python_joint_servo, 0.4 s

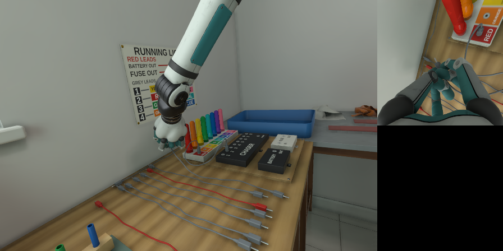R joints -14 45 95 -68 30 -65, 739 55 104, 51 -35 -79, -56 55 -61, 18, tips 0 29 99, 11 -1 142, 6 -9 116, -6 -10 116, -12 -2 143. Torso joints 659. Base. Camera 308 489 319, 59 -77 -24, -80 -58 -13
arm.servo_j([-0.251, 0.786, 1.659, -1.182, 0.523, -1.142])
arm.gripper.move(0.018)
arm.move_thumb(0.000, 0.029, 0.099)
arm.move_index(0.011, -0.001, 0.142)
arm.move_middle(0.006, -0.009, 0.116)
arm.move_ring(-0.006, -0.010, 0.116)
arm.move_little(-0.012, -0.002, 0.143)
torso.move(0.659)
base.move(0.000, 0.000, 0.000)

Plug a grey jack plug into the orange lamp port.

arm.servo_j([-0.217, 0.694, 1.565, -0.536, 0.807, -1.248])
arm.gripper.move(0.019)
arm.move_thumb(0.000, 0.028, 0.100)
arm.move_index(-0.002, 0.000, 0.134)
arm.move_middle(-0.005, -0.011, 0.106)
arm.move_ring(0.006, -0.011, 0.105)
arm.move_little(0.001, 0.001, 0.135)
